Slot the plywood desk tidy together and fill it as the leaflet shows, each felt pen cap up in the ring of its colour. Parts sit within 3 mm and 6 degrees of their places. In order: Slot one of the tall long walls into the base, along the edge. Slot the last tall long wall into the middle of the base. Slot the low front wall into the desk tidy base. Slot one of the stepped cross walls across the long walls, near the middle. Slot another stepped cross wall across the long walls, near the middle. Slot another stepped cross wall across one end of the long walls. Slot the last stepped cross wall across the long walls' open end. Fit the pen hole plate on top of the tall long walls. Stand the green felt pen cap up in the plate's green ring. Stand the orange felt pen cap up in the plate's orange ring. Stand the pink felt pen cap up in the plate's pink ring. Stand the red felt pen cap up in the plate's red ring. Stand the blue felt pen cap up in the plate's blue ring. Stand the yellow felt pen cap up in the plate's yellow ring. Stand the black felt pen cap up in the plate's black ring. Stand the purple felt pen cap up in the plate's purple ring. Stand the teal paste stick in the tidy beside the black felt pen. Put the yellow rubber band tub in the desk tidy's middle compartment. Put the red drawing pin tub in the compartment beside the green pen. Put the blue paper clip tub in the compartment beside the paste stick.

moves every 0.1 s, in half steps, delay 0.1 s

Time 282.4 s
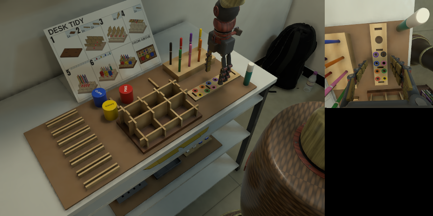C547 R551689470500600499559499419076e570530420

hold
R501508496503498500500
R501520493
R500534490501498498500
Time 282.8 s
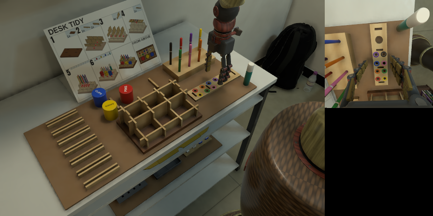C547 R551690470500600500559500419076e570530420

R501536493
R502530494
R503516497
R501506496
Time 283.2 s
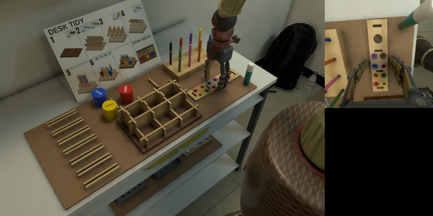C547 R551698469501600500560500420076e568535423

R501500496
hold
R501496498500498500460
R501496498500498500460
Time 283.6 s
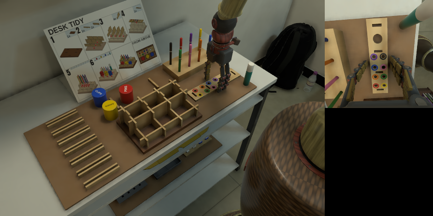C547 R551699468500600500560500420076e568536423

R501496498500500500460
hold
R500496497502500501460
R500496497502500501460
